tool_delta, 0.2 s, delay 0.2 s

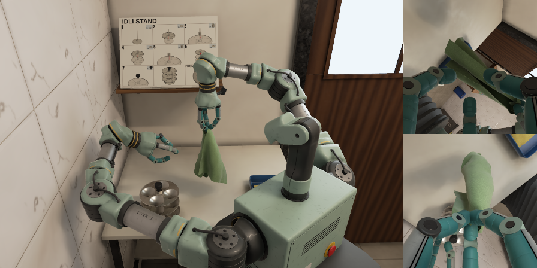R 15 603 1075, 1 100 0, 30 0 -95, 0, tips 0 -6 147, 6 3 145, -9 6 148. L -130 689 1036, 73 57 38, -15 -41 90, 39, tips 0 27 147, 24 -14 146, -24 -14 147. Base. Camera 959, -1 51 86, 100 2 0

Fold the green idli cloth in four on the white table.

R502499501500500500504t500514491i485492489m519488487 L500500500500500500501t500500500i500500501m500500500 B500500500
